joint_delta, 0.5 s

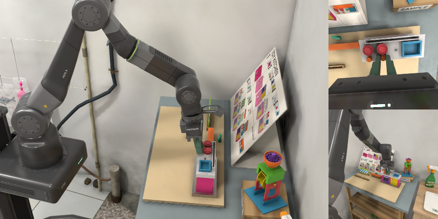R joints -18 39 84 -1 46 7, 579 99 124, 19 4 -98, 19 -98 0, 13. Torso joints 474. Base. Camera 803 -1018 1090, -24 78 -58, 95 30 0

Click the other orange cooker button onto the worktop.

R500499500501500499515 B500500500
